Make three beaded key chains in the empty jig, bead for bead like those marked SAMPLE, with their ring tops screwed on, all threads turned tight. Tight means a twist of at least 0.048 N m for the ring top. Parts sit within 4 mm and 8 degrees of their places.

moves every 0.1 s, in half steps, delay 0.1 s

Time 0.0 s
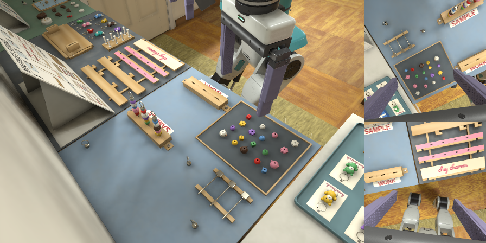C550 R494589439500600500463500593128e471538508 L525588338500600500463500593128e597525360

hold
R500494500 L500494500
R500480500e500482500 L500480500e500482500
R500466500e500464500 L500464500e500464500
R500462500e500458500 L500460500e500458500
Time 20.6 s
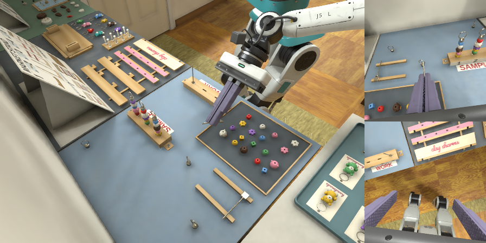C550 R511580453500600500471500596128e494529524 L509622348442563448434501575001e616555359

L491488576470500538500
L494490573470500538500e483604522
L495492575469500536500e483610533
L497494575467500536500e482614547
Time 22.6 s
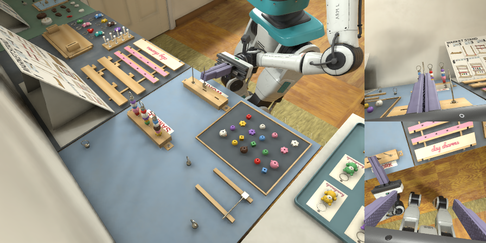C550 R511580453500600500471500596128e494529524 L508623393427475436434500575001e606611387

L500510500e494502499
L502512500
L500512498
L500510500
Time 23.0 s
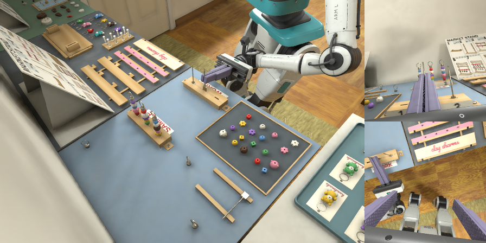C550 R511580453500600500471500596128e494529524 L508625393427475436434500575001e605611387

L500510500
L500512500
L500512500
L500510500
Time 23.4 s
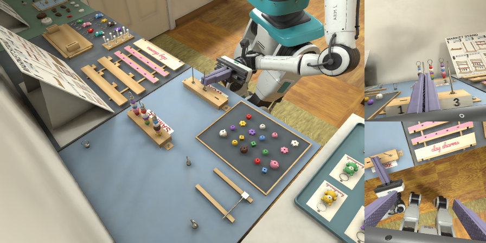C550 R511580453500600500471500596128e494529524 L508628393427475436434500575001e605612388

L500510500
L500510500
hold
hold
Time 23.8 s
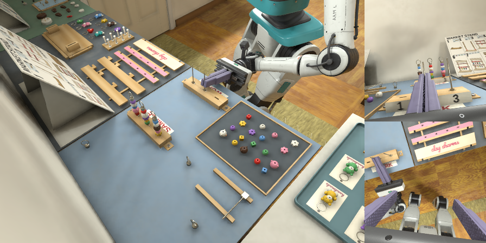C550 R511580453500600500471500596128e494529524 L508629393427475436434500575001e605612389

hold
L500500500500500500500
hold
hold
hold
L500500500500500500515
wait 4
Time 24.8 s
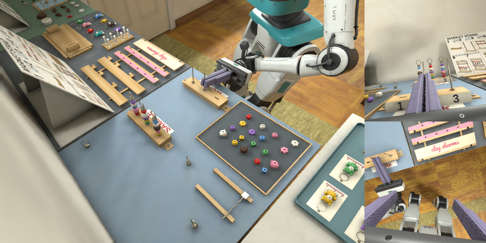C550 R511580453500600500471500596128e494529524 L508629393428474436434500575014e605612389

hold
hold
hold
hold
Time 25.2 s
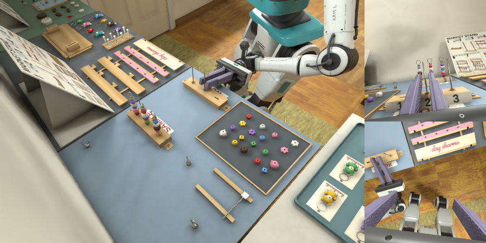C550 R511580453500600500471500596128e494529524 L508629393428474436434500575016e605612389

L502482502
L505458505
L510426506
L510408500502500498500
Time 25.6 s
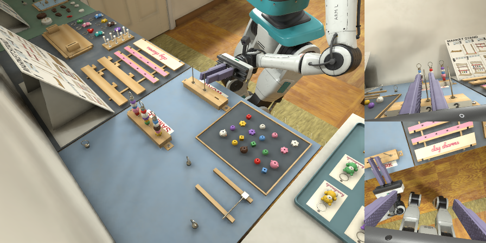C550 R511580453500600500471500596128e494529524 L509623394427475436434500575016e606611387

L502430475511500487500
L492462448521500475500e512444446
L486486431526500469500e509432440
L485498425528500469500e509422440
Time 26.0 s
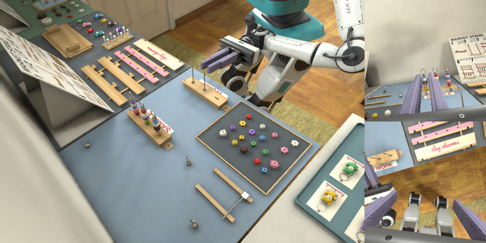C550 R511580453500600500471500596128e494529524 L509610386425492434434501575016e609602378

L488504423529500467500
L492506420529500467500
L497512416529500467500
L503518413531500466500
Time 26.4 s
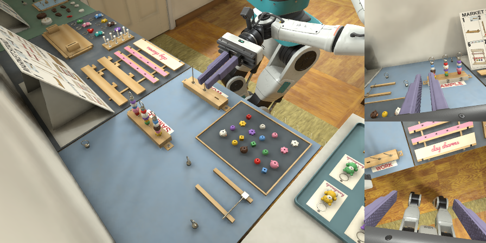C550 R511580453500600500471500596128e494529524 L506610369427525436435501576016e612582365

L510522408531500464500
L514528402531498464500
L519532397531498466500
L525536394531500466500
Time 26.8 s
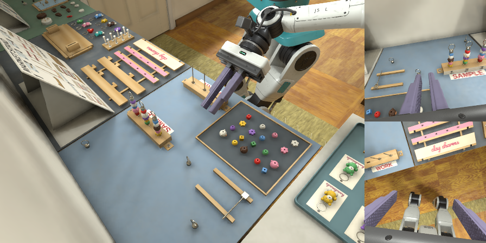C550 R511580453500600500471500596128e494529524 L509616345440560447434501575016e617552359

L528536391531500466500
L526534391529498467500
L525534396529500467500
L526536400528500469500
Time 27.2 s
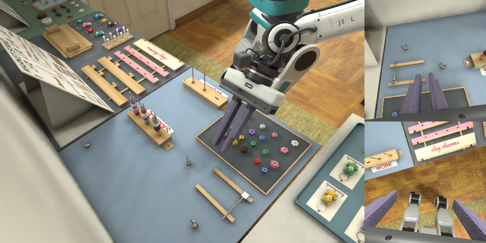C550 R511580453500600500471500596128e494529524 L514623323456580460434501575016e617551359

L525534412524500472500
L524530425523500474500
L520524436519500477500
L515520449514500480500
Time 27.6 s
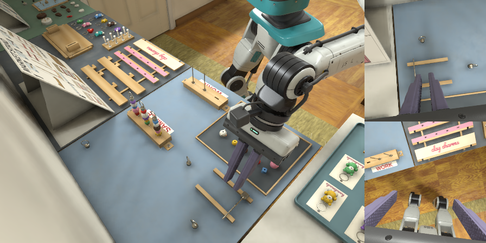C550 R511580453500600500471500596128e494529524 L519629304472594478434498575016e603568360

L512516462509500484500
hold
hold
L503500497
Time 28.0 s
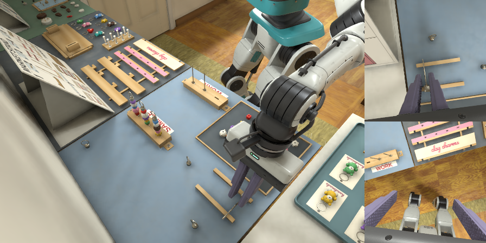C550 R511580453500600500471500596128e494529524 L520631298480597485435499576016e587570361

hold
hold
L497516497
L495532495
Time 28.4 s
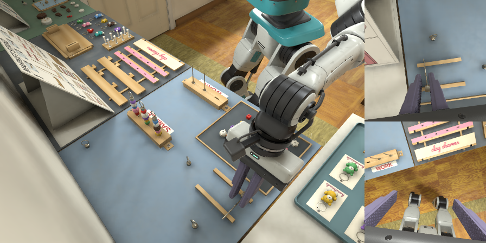C550 R511580453500600500471500596128e494529524 L521632297481597483434500575016e588571361

L491536496
L493530495498502498500
L495524495
L497520495
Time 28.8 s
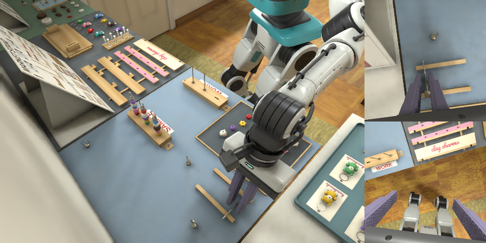C550 R511580453500600500471500596128e494529524 L519639296481597483435501576016e584573362

L497512497
hold
hold
L500500502500500500484
hold
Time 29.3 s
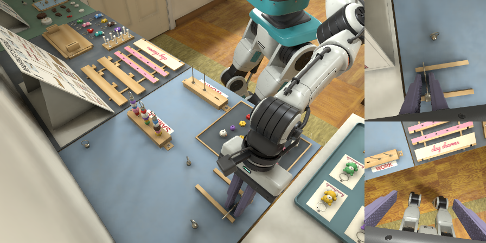C550 R511580453500600500471500596128e494529524 L519641296481597483435501576016e582573363

L500500500
hold
hold
hold
L500478502
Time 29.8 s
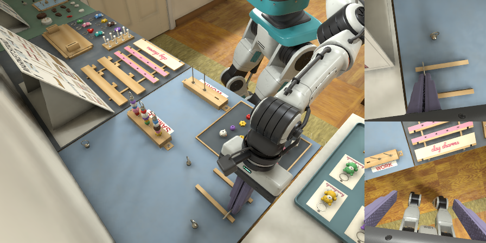C550 R511580453500600500471500596128e494529524 L519641296481597483435501576001e582573363

L499456504498498502500
L499452515494498510500
L498460529487500515500e595488484
L499462539482500521500
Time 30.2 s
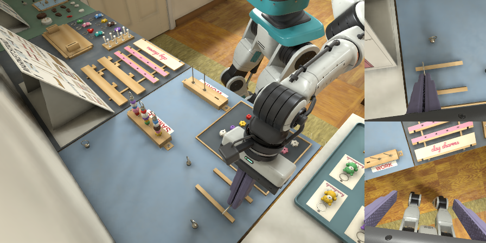C550 R511580453500600500471500596128e494529524 L518633298477595479434501575001e595571360

L497464550481500525500
L493466559478500528500
L493470569476500530500
L493476577478502530500
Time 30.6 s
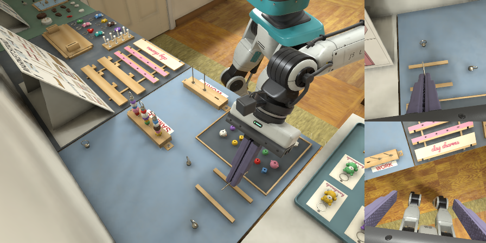C550 R511580453500600500471500596128e494529524 L518625309460584462433502575001e616554359

L494482579480502529500e529408510
L496488573480502527500
L498490564480502527500
L498492564478500528500
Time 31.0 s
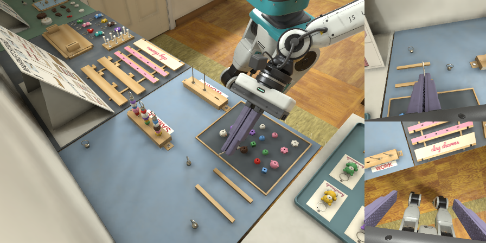C550 R511580453500600500471500596128e494530524 L517622324446568451434501575001e620541361

L495492569476500530500
L493492577473500533500
L495492585471500533500
L496494591469500536500
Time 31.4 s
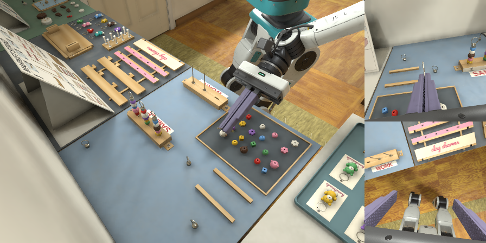C550 R511580453500600500471500596128e494529524 L517620340433545441434500575001e620547360

L499496593467500536500
L499496595467500536500
L502496596467500536500
L503496594469498534500
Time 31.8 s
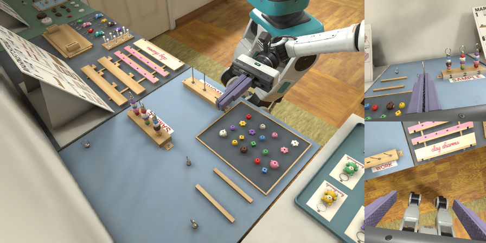C550 R511580453500600500471500596128e494529524 L516619363425507434434500575001e614580365

L504498587470498531500
L505504575473500527500
L503514549484500518500
L501516524494500508500
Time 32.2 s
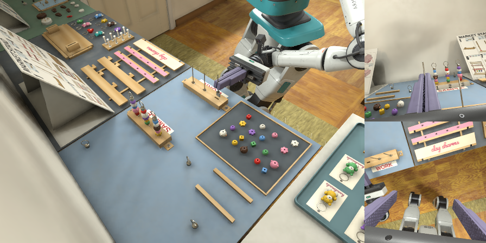C550 R511580453500600500471500596128e494529524 L517619380427479435434500575001e611597374

L500510510
hold
hold
hold
hold
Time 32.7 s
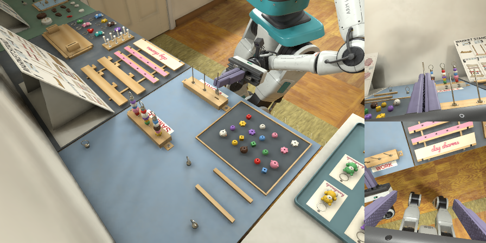C550 R511580453500600500471500596128e494529524 L517621383428475436434500575001e610601377

L500502498
L500506498498500500500
L500510500
L498512500
L500510500e492502502
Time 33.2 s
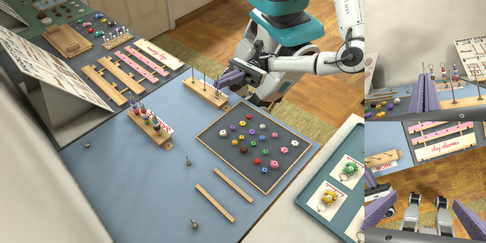C550 R511580453500600500471500596128e494529524 L517622383428474436434500575001e610602378

L500510500
L500510500
L500510500
L500512500
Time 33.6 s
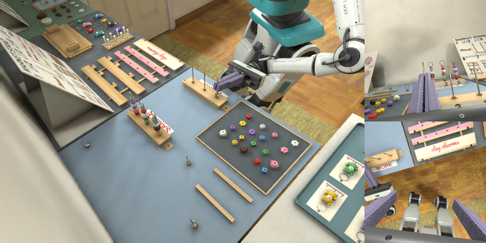C550 R511580453500600500471500596128e494529524 L517625383428474436434501575001e609602378

L500512500
L500500500
hold
hold
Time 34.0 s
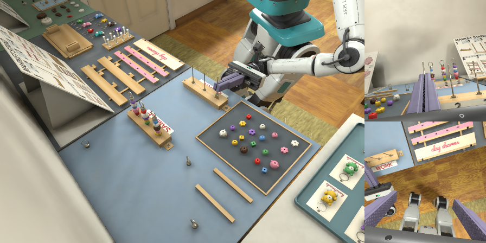C550 R511580453500600500471500596128e494529524 L517625383428474436434501575001e609603379

hold
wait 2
L498502498
L497504497
L497504497502500500500
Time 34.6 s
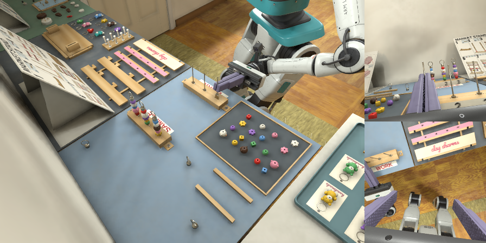C550 R511580453500600500471500596128e494529524 L517625383428474436434501575001e609603378

L499504496
L502504498
L502504500
L502504502
L501504504
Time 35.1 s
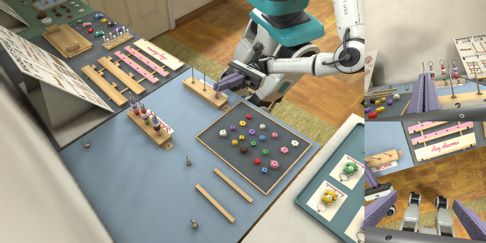C550 R511580453500600500471500596128e494529524 L517625383428474436434500575001e609603378

hold
L498504502
L496504501
hold
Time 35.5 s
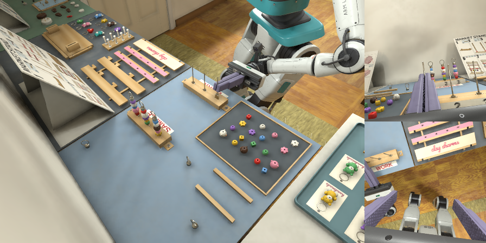C550 R511580453500600500471500596128e494529524 L517625383428474436433500575001e609603379

L496504499
L497502497
L499502496
L500502498
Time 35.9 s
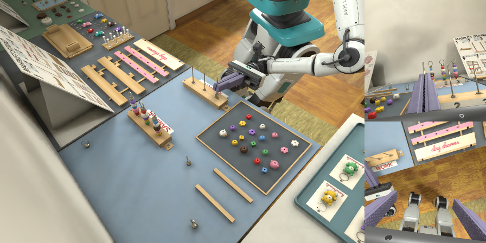C550 R511580453500600500471500596128e494529524 L517625383428475436434500575001e609603379

L500502500
hold
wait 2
L500502500
L500504500498500500500
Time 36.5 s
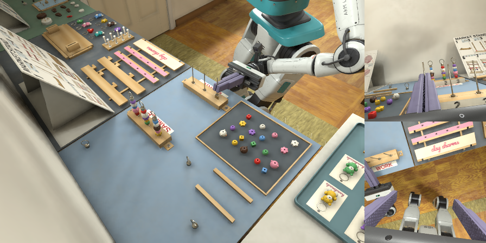C550 R511580453500600500471500596128e494529524 L517626383428475436434500575001e609603379

L500508500
L500508500
L500508500
L500510500
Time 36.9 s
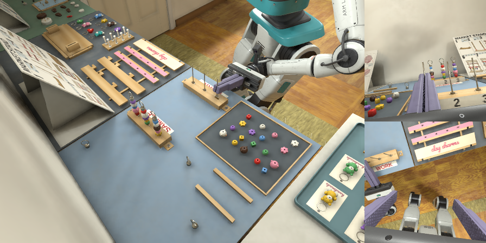C550 R511580453500600500471500596128e494529524 L517627383428474436434501575001e609604379

L500510498
L500508498
L500506500
L500504500
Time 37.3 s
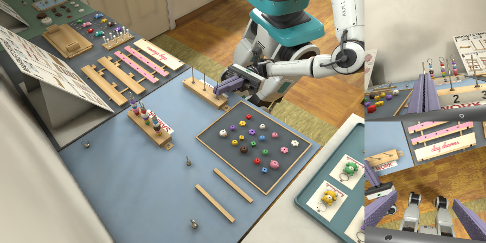C550 R511580453500600500471500596128e494529524 L517629383428474436434500575001e608604380

hold
hold
L500504498500500500515
hold
hold
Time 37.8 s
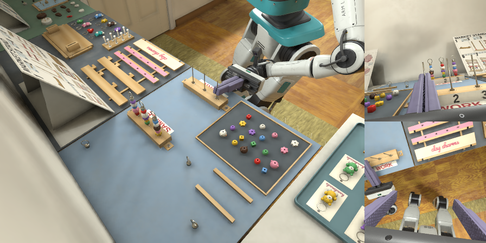C550 R511580453500600500471500596128e494529524 L517629383428473436434500575001e608605380

hold
hold
hold
hold
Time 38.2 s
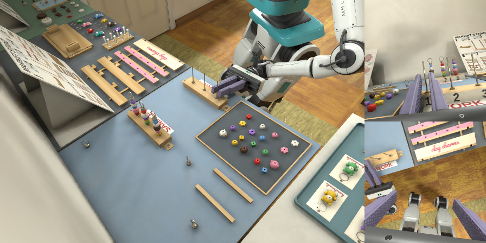C550 R511580453500600500471500596128e494529524 L517629383428474436434500575016e608605380

hold
L503476503
L505450505
L507420505
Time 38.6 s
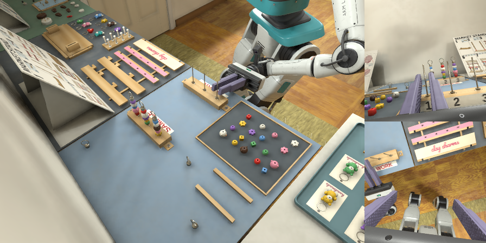C550 R511580453500600500471500596128e494529524 L518626383428474436434500575016e609604380

L505404497503498497507e508454463
L490430476513498485500
L473472455522500472500
L464494443530500469500
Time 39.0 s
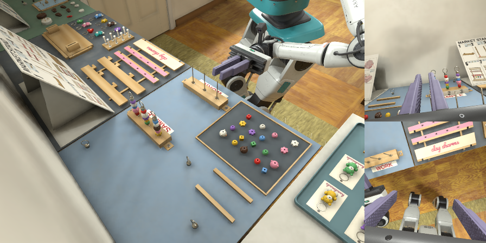C550 R511580453500600500471500596128e494529524 L517610380426485434433501574016e611594372

L463502439531500466500
L465506438531502466500
L472510441531502464500
L486514448531500464500
